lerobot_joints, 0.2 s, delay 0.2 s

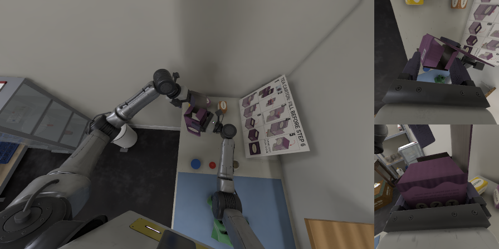R joints 16 -10 -9 80 77 -70 -77, 524 67 170, 18 98 -5, 98 -18 -7, 85. L joints 42 32 -39 105 64 -88 57, 540 139 257, 19 -46 -87, 11 -87 48, 65. Torso joints 434. Head 20 66. Camera 216 20 780, 38 14 -92, 34 -94 0
{"right_j1.pos": 16.3, "right_j2.pos": -9.5, "right_j3.pos": -9.3, "right_j4.pos": 80.0, "right_j5.pos": 77.4, "right_j6.pos": -69.8, "right_j7.pos": -76.7, "right_grip.pos": 90, "left_j1.pos": 42.1, "left_j2.pos": 32.0, "left_j3.pos": -38.6, "left_j4.pos": 104.5, "left_j5.pos": 64.2, "left_j6.pos": -87.7, "left_j7.pos": 57.0, "left_grip.pos": 69, "t1.pos": 434.0, "pan.pos": 19.7, "tilt.pos": 66.3}

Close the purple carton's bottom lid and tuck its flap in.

{"right_j1.pos": 16.4, "right_j2.pos": -9.5, "right_j3.pos": -9.3, "right_j4.pos": 79.9, "right_j5.pos": 77.4, "right_j6.pos": -69.8, "right_j7.pos": -76.7, "right_grip.pos": 88, "left_j1.pos": 35.8, "left_j2.pos": 31.7, "left_j3.pos": -25.5, "left_j4.pos": 97.4, "left_j5.pos": 82.6, "left_j6.pos": -84.2, "left_j7.pos": 67.1, "left_grip.pos": 15, "t1.pos": 434.1, "pan.pos": 19.6, "tilt.pos": 66.3}
